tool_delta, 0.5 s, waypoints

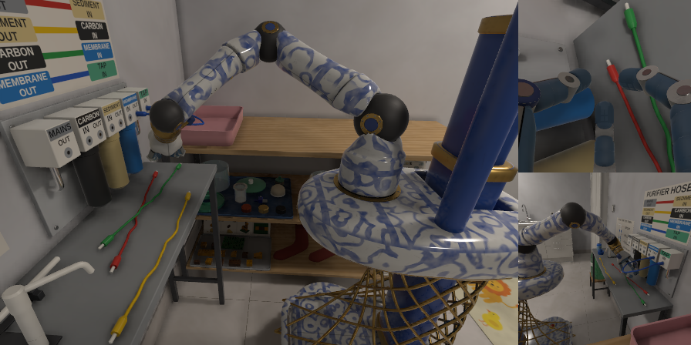R -292 327 769, -34 63 70, 27 77 -58, 28, tips 0 -22 147, 19 11 146, -19 11 147. Base. Camera 1226, 0 46 89, 100 -1 0

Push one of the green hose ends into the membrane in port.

R519514590499534528501t500501500i501500500m500500499 B500500500
